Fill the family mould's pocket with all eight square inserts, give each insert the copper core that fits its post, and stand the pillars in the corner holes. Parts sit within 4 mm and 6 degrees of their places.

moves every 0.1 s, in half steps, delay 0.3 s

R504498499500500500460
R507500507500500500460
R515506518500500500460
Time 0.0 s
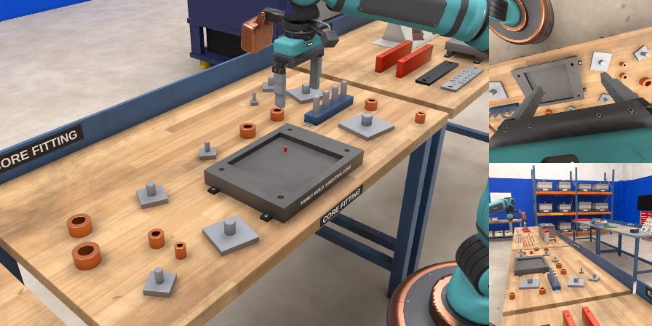C532 R523611495500600500435500424110

R525516539500502500466
R536528560500504500500
R547538580
R556548597500506500500
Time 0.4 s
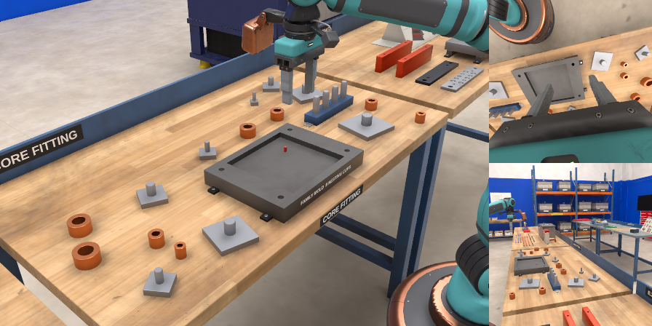C532 R524612497500600500435500424053

R563552608500506502500
R566556612500506502500
R568556614502506500500
R568556614502506500500
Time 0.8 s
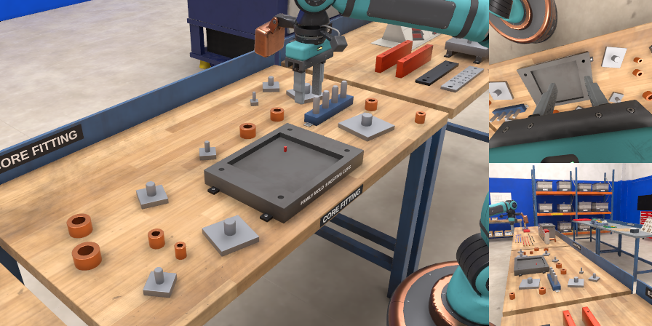C532 R532620512500600499433500426053

R568556614502506500500
R568556614502506500500
R568556614502506500500
R566556614502506500500
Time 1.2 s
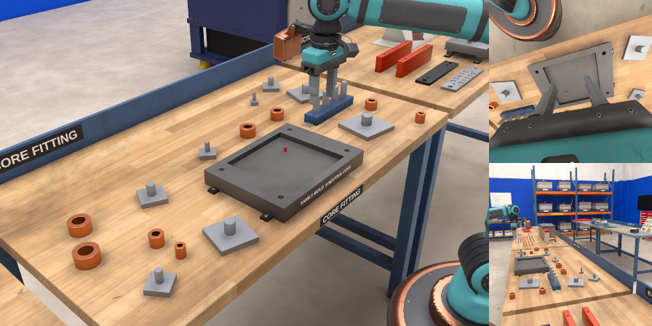C532 R543629530500600499430499428053

R566556614502506500500
R566556614502506500500
R566556614502506500500
R566556614502506500500
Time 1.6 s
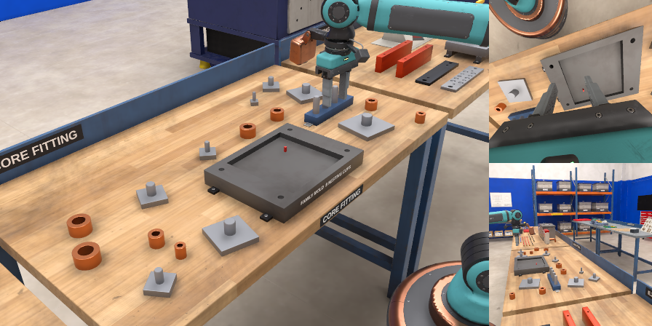C532 R554639549500600499428499431053

R566556612502506500500
R566556614502506500500
R566556614502506500500
R566558614502506500500
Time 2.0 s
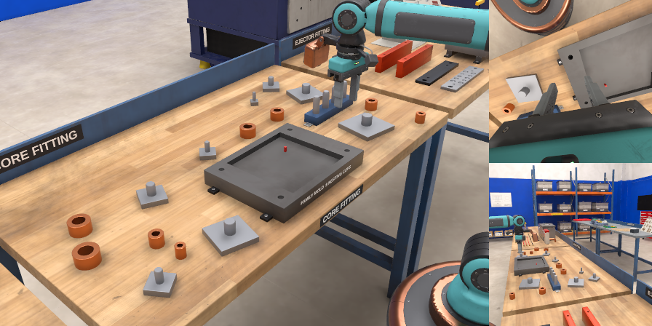C532 R564648567500600499425499433053

R566556614502506500500
R564558614502506500500
R564556612502506500500
R563554610502506500500
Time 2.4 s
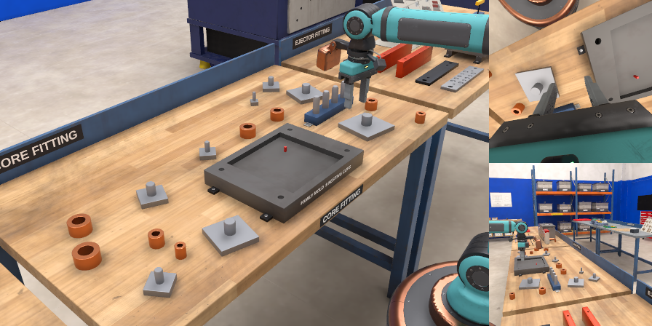C532 R574658585500600499423499436053

R558552601
R550546586502504500500
R535540562
R521536537
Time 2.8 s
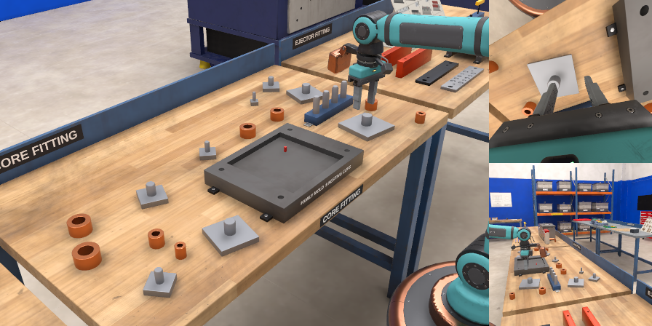C532 R585667603499600499421499439053

R510526517
R505514505
hold
hold
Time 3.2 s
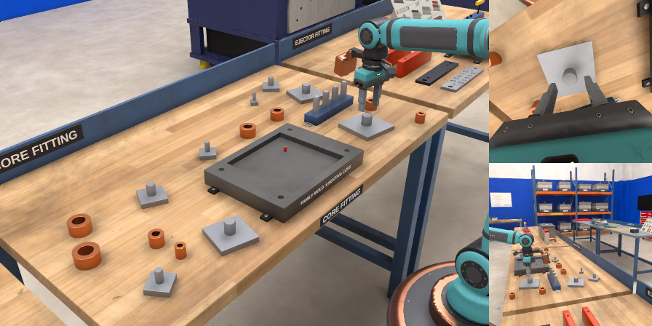C532 R589674611500600499420499440053

hold
R500502498
R498514498
R497530496
R498546498
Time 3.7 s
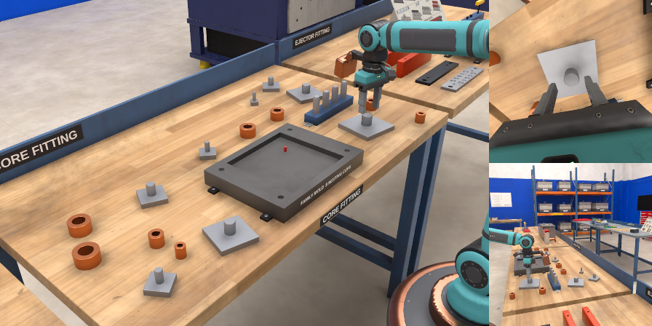C532 R589675612500600500420500440053

R500552498
R500544498
R502530498500502500460
R502516498500502500460
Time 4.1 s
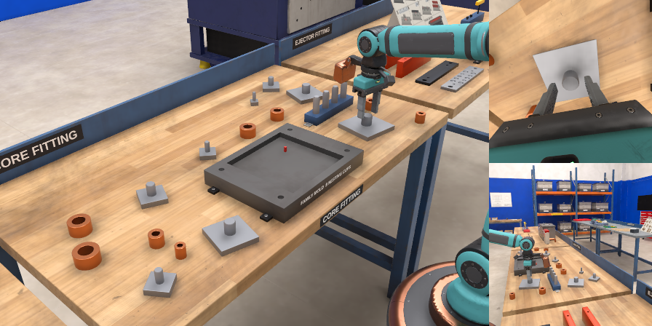C532 R589681611500600500420500440053

R502506498500500500460
R502502498502500500467
hold
hold
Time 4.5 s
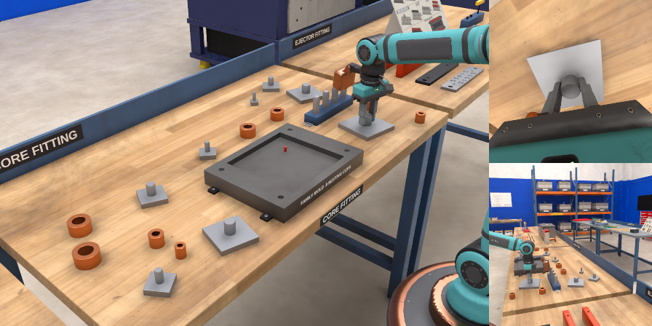C532 R589685611500600500420500440033

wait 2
R500486498
R497468494
R488440484500498500500
R475418465
R453412438500496500500
R434420414500494500500
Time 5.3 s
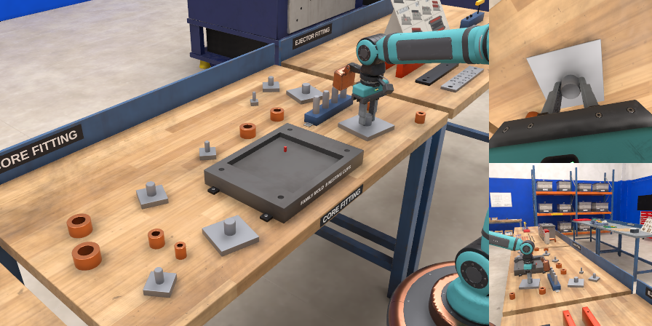C532 R588683611500600500420500440033

R419438396500492500500
R412456387500492500500
R407474383500492502500
R407484381498492502500
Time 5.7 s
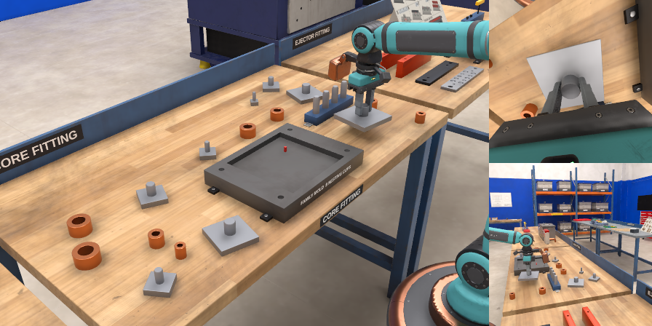C532 R581671601500600500421500438033

R407488379498492502500
R407490379498492500500
R405490380500492500500
R405492380500492500500
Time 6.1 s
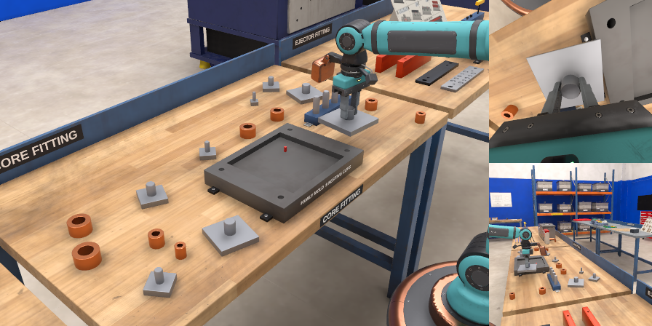C532 R565667583500600500424500435033

R405492380500492502500
R407492379498492502500
R407492379498492502500
R407492379498492500500
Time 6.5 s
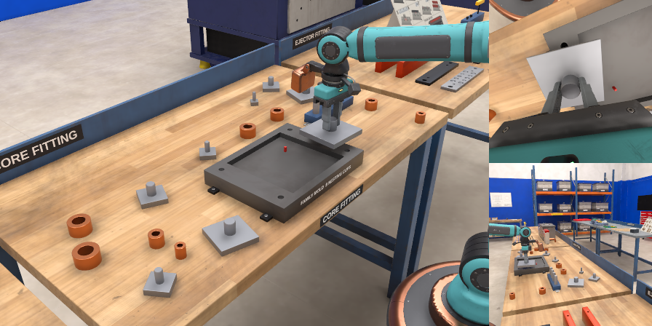C532 R550667564501600501427501431033

R409496383498492500500
R416498390500492500500
R431508408
R446516431500496500500
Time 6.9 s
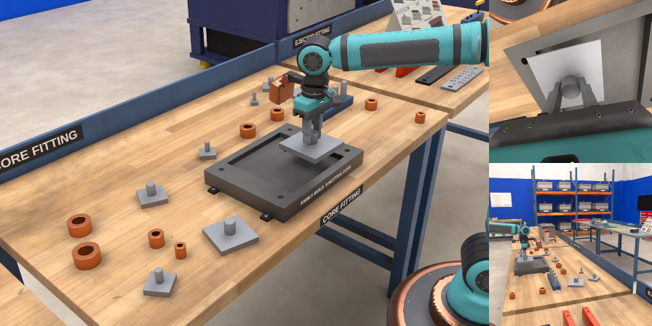C532 R534666545500600500431500428033

R468522456
R485522478498498500500
R495514493
hold
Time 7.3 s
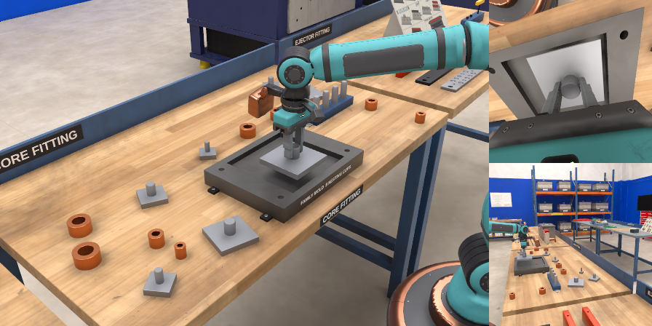C532 R523669530500600501433501426033

hold
hold
hold
hold
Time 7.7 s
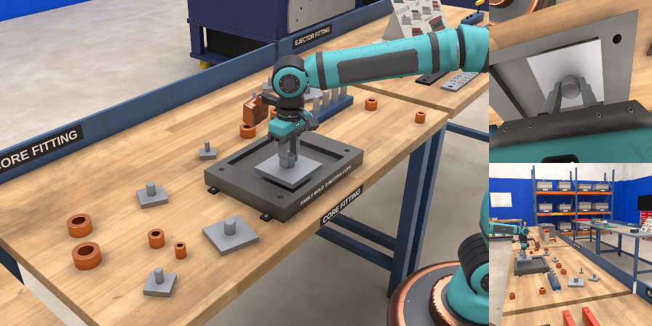C532 R521672529500600500433500425033

R504492499
R506490499
hold
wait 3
R502494502
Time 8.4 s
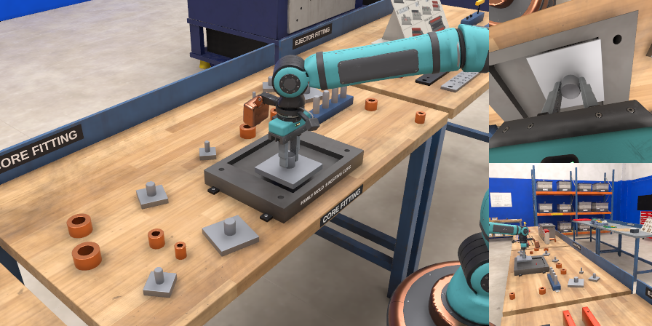C532 R522672529500600500433500425033

R500500502
R500504502
R500506500
R502506498
R503504495
R503504492
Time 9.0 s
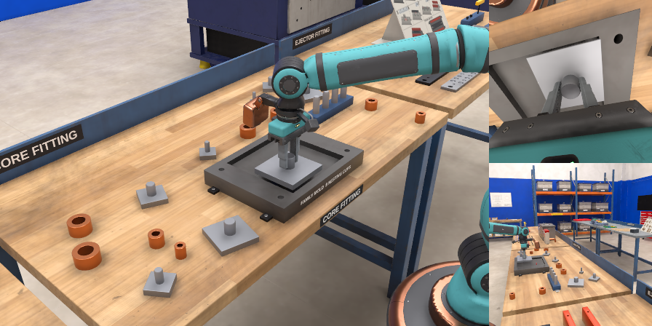C532 R522673529500600500433500425033

R503502492
R503502494
R504504497
R504504497
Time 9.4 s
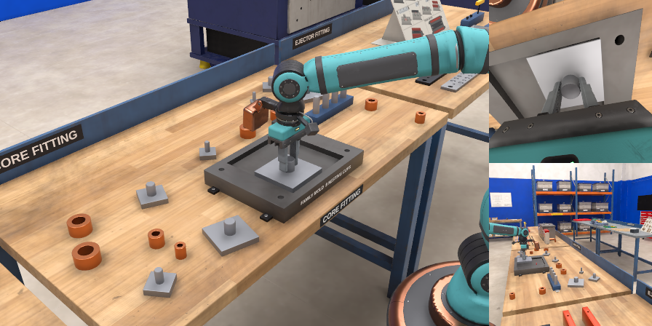C532 R521675528500600500433500425033

R504506497
R504506497
R502504498
R502502500
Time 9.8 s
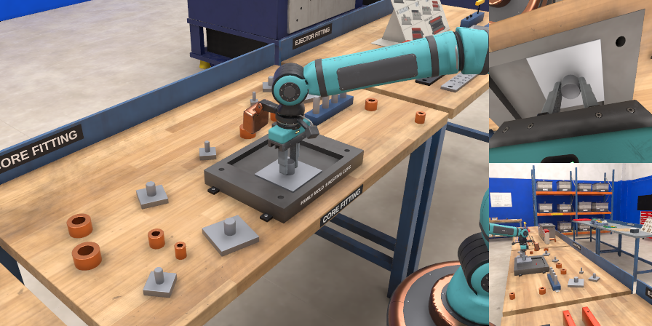C532 R522676528500600500433500425033

hold
hold
R502500500500500500510
hold
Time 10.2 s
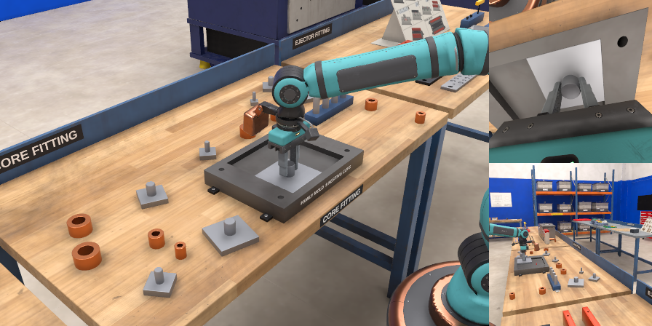C532 R522678528500600500433500425033

R502492502
R502478502
R505456503
R505432507
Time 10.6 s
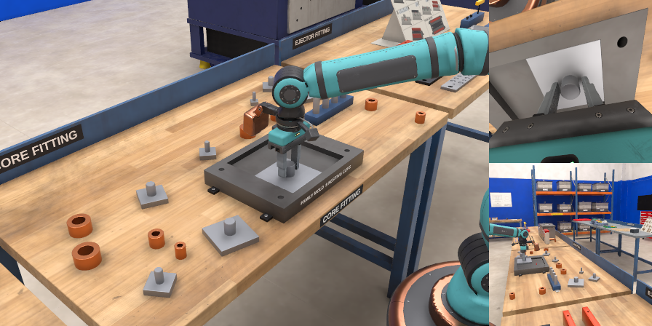C532 R522678527500600500433500425043

R507416523500502500500
R512418561500504500500
R519436598500508500507
R523460628500510500500
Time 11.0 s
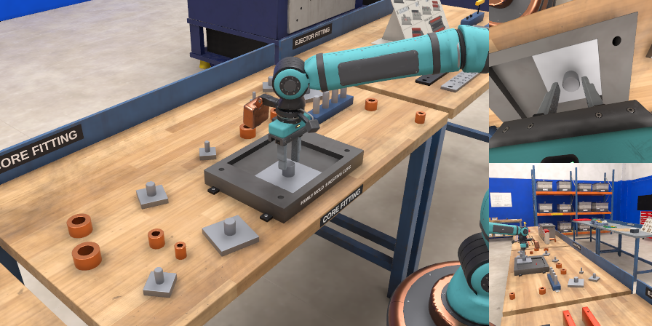C532 R522669529500600500433500426043

R525478642500510500500
R526492648500510500500
R528498650502510500500
R528502650502510500500
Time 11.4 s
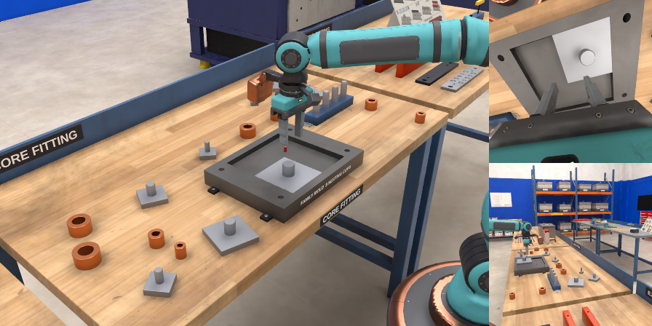C532 R525661547500600499430499429050

R528502650502510500500
R526504650502512500500
R526504650502512500500
R526504650502512500500
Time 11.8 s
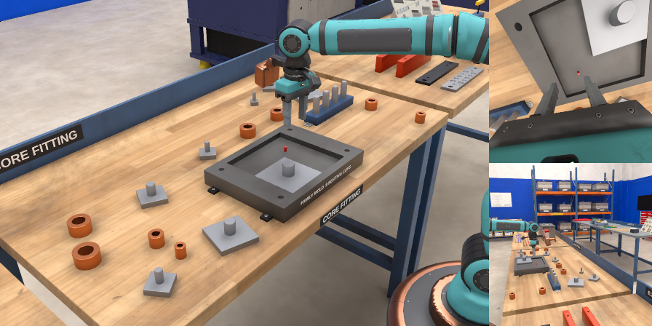C532 R529661571500600499426499433050

R528502650502510500500
R528504650502510500500
R529502652502510500500
R526504650502510500500
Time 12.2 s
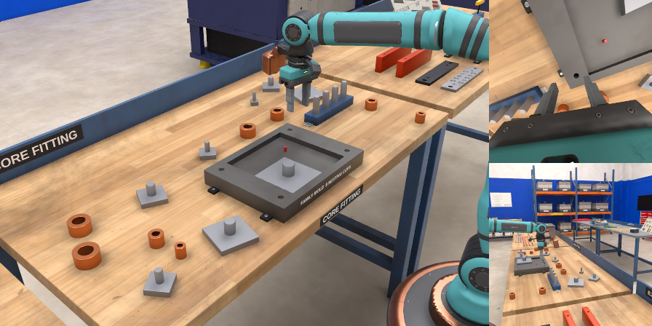C532 R533661595500600499422499438050

R526504650502510500500
R526504650502512500500
R526504650502512500500
R526504650502512500500
